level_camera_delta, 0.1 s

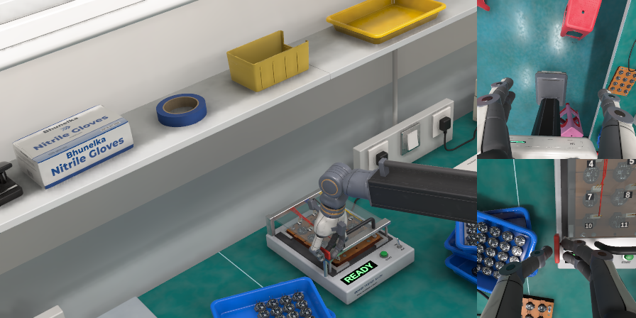R 85 1220 1469, -14 98 11, 79 4 61, 14, tips 0 -15 146, 12 15 147, -12 17 147. L 337 896 669, 0 100 0, -60 0 80, 126, tips 0 75 145, 12 -74 147, -12 -74 147. Camera 1350, -6 53 85, 99 11 0

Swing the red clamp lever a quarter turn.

R500500500500499500494t500506500i500499500m500501500 L500500500500500500500
